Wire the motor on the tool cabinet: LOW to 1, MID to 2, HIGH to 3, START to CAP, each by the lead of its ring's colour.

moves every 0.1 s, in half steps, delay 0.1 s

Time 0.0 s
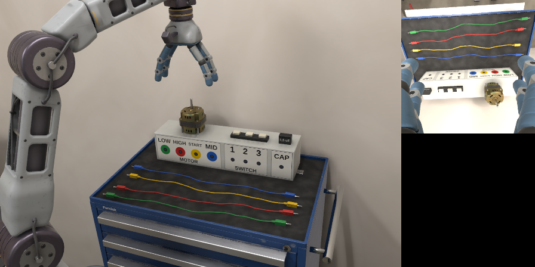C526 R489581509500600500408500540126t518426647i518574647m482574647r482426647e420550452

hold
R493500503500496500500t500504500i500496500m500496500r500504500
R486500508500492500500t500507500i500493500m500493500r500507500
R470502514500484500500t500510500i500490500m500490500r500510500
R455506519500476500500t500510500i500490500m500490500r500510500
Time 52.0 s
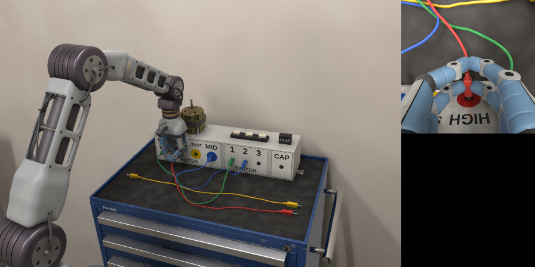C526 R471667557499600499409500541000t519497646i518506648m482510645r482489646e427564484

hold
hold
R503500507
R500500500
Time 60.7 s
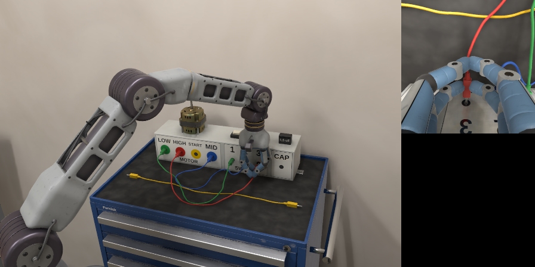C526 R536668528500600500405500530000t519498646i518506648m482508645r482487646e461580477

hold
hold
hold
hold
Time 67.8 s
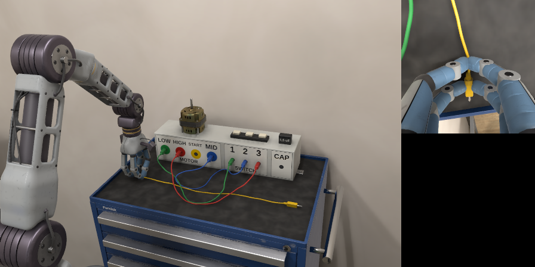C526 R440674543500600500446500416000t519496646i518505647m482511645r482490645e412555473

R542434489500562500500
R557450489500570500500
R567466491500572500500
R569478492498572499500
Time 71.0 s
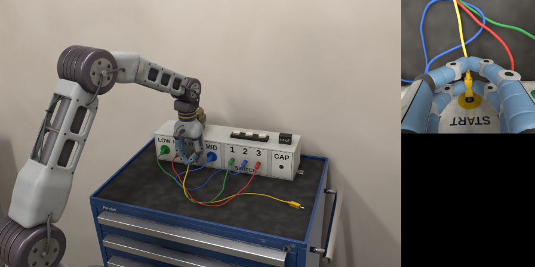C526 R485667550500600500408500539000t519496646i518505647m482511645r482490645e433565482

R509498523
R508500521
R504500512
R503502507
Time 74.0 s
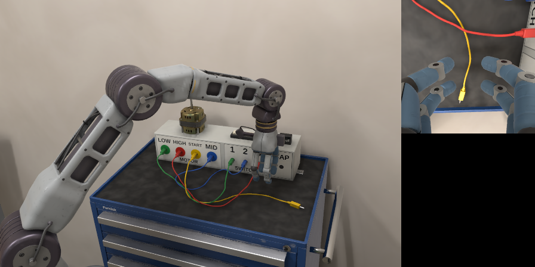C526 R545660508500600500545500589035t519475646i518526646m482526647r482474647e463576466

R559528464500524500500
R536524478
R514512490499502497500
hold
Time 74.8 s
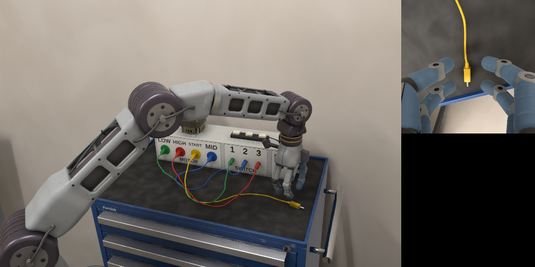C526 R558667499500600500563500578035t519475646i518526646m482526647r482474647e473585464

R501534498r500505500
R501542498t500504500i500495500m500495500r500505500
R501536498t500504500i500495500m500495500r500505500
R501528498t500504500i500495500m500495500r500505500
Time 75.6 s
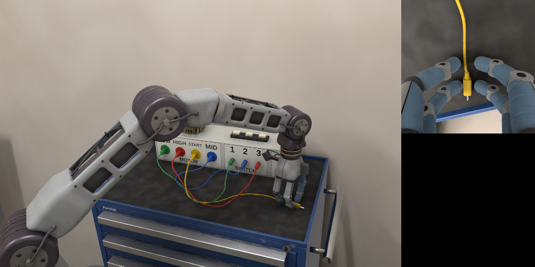C526 R559677499500600500563500578016t519484646i518515646m482515647r482485647e475588465

Rt500504500i500495500m500495500r500506500
Rt500504500i500495500m500500499r500501499
Rt500504500i500495500m500500499r500500499
Rt500504500i500495500
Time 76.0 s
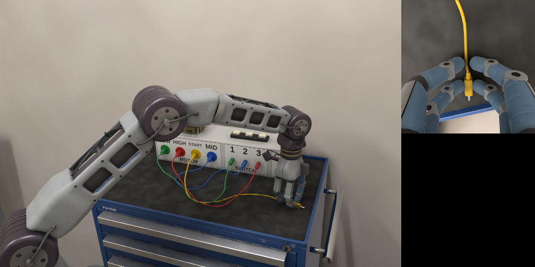C526 R559677499500600500563500578005t519489646i518510647m482513647r482488648e475588465

Rt500504501i500496500
Rt500504500i500495500
Rt500505500i500494500
Rt500506499
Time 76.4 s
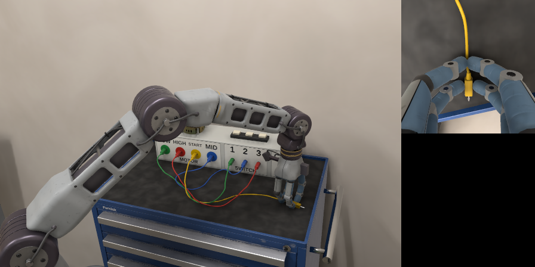C526 R559677499500600500563500578000t519493647i518506647m482514647r482487647e475588465

Rt500507499
Rt500516492i500476487m500479491r500521491
Rt500529480i500458468m500461475r500540474
Rt499538469i500448449m500451460r500550458
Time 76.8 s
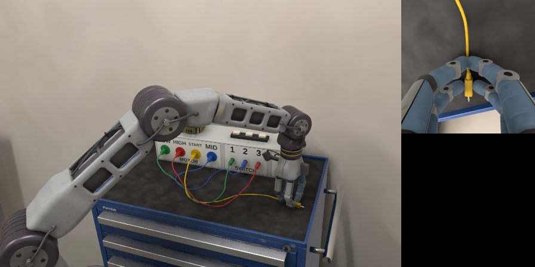C526 R559677499500600500563500578000t519495648i518505649m482512646r482488646e475588464

R500500500r500548459
R499488502500496500500t499536472
R496474502500486500500
R490466505500464500500
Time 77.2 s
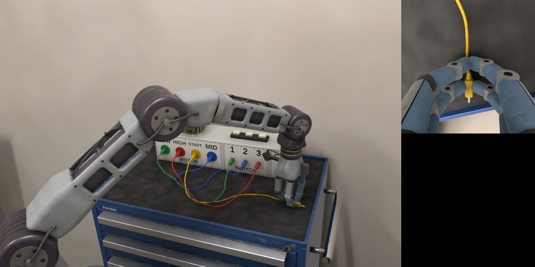C526 R559676499500600500562500579000t518498646i518506649m482511646r482490646e474588464

R485468509500444500500
R481474512500432500500
R481482512502430501500
R483490513501428503500
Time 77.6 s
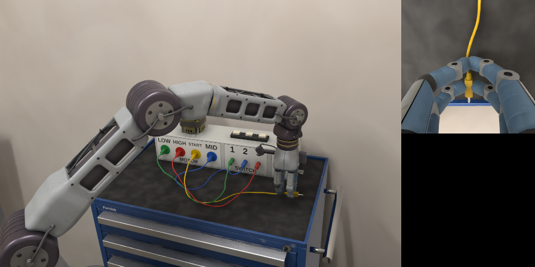C526 R556669501500600500529500596000t518498646i518506649m482511646r482490646e471584465

R484490514500428500500
R487494513500428500500
R490494512500428500500
R492498516500428500500
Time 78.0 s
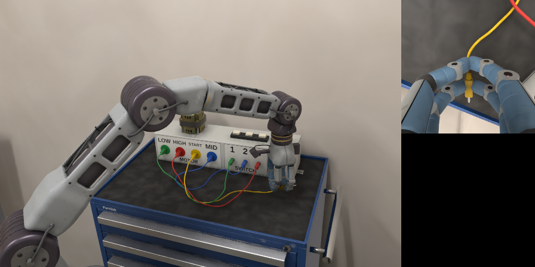C526 R552667503500600500477500597000t518498646i518506649m482511646r482490646e469582465

R493496519500428500500
R496500521500428500500
R498502522502430501500
R501502529502432501500
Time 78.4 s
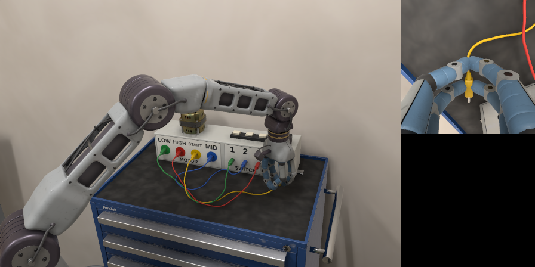C526 R551667507500600500430500572000t518498646i518506649m482511646r482490646e468582467

R505502534500440500500
R505504534500464500500
R505504529500486500500
R503502518
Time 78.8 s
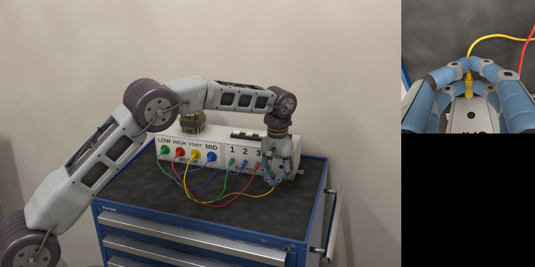C526 R551667514500600500408500538000t518498646i518506649m482511646r482490646e470585471

hold
R500500500
hold
hold
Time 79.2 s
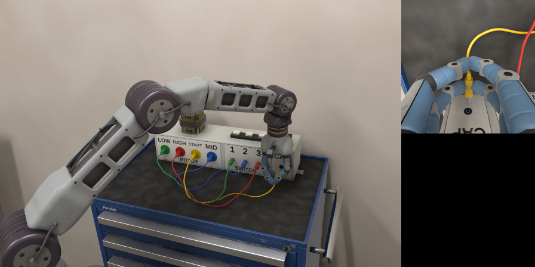C526 R552668516500600500407500537000t518498646i518506649m482511646r482490646e470587472

R506500509
R513500517500498500500
R512502519
R508500517
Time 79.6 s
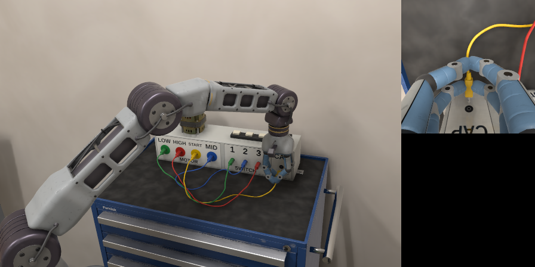C526 R553668518500600500407500537000t518498646i518506649m482511646r482490646e471589473

R506500513
R504500509
R504498509
R504498509
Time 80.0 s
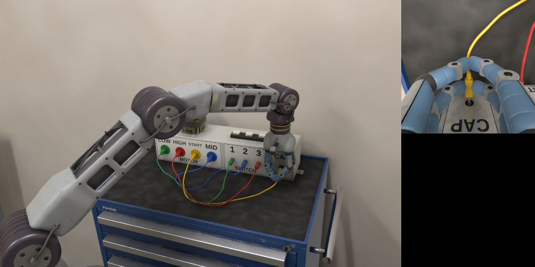C526 R554668521500600500407500536000t518498646i518506649m482511646r482490646e473592475

hold
hold
R502502501
hold
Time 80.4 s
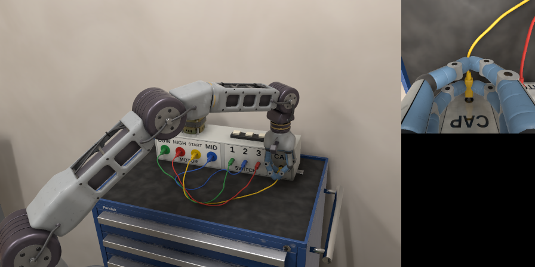C526 R554667522500600500407500536000t518498646i518506649m482511646r482490646e473593476

hold
R505500510
R507498519
R509500523t500535472
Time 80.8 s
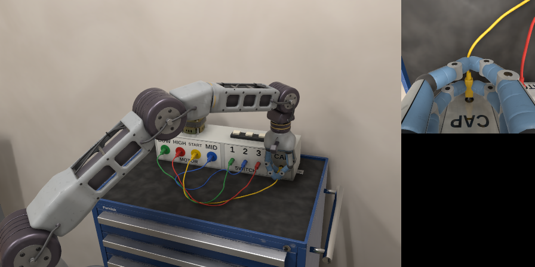C526 R555667522500600500407500536000t518498646i518506649m482511646r482491646e474595477

R509502523
R506502516
Rr500547461
R502502508
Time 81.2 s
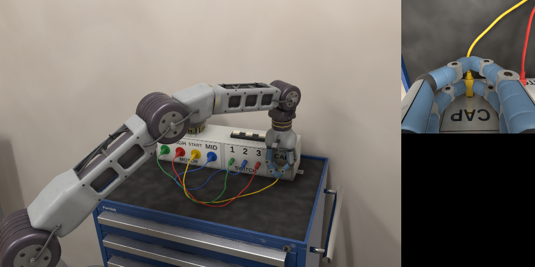C526 R556667524499600499407499536000t519498646i518506649m482511646r482491645e475597478

R501504503
R501504503
hold
hold
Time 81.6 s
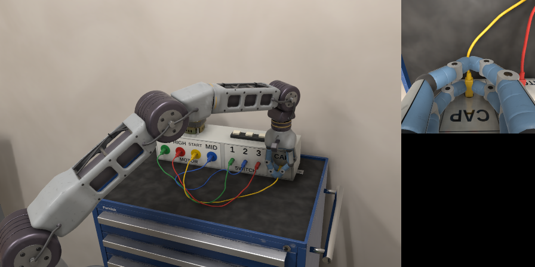C526 R555667524500600500407500536000t519498646i518506649m482511646r482491645e474595477

R501502506t500530477i500452457m500456467r500543467
R501500506t500508492i500476482m500478487r500521487
Rt500480500i500513497m500509500r500489500
R502498504t500473501i500528499m500521501r500477501
R499484497t500473502i500533500m500524501r500474501
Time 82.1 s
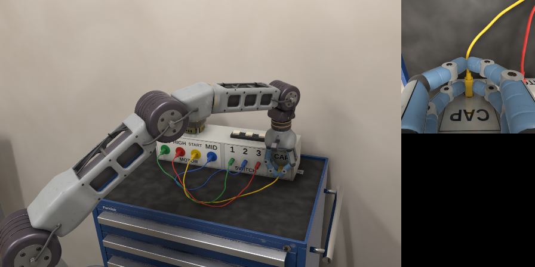C526 R555667524500600500407500536004t519488645i518507645m482514645r482487645e474596477

R494466487t500485501i500521501m500518501r500482501
R488438471i500507500m500506500r500494500
R485420457t500499500
R479410444
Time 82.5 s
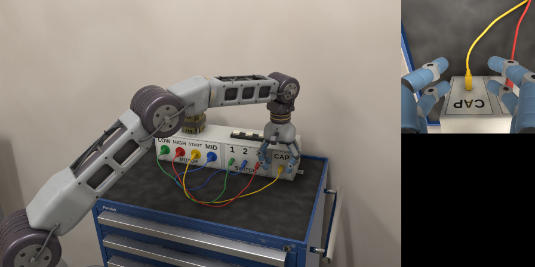C526 R554657520500600500407500536051t519467647i518534646m482534646r482466646e472591475

R474416436
R474420433
R476432437
R481452455
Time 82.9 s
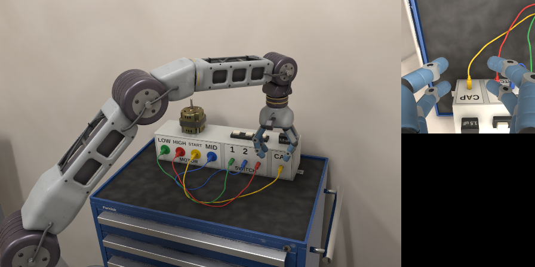C526 R548638505500600500407500536051t519467647i518533646m482534646r482466646e463575464

R488472471
R494488487
hold
hold
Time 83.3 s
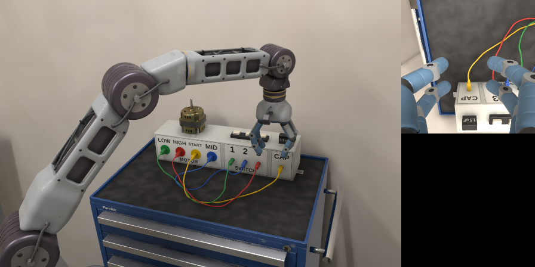C526 R546634501500600500407500536051t519467647i518533646m482534646r482466646e460572462

hold
hold
hold
hold
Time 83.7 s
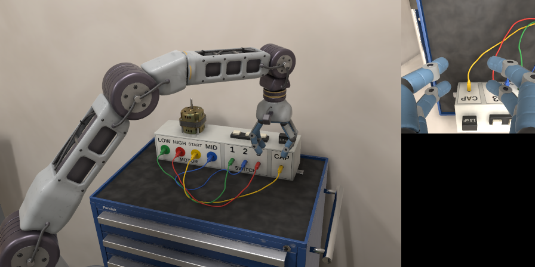C526 R546634501500600500407500536051t519467647i518533646m482534646r482466646e461573462

hold
hold
hold
hold
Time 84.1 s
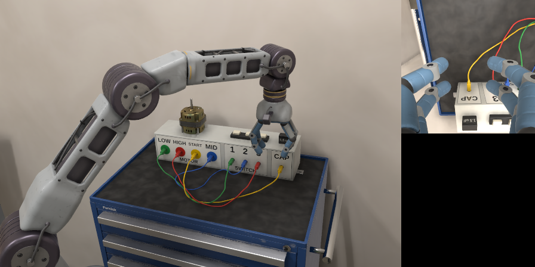C526 R546634501500600500407500536051t519467647i518533646m482534646r482466646e461573462

done
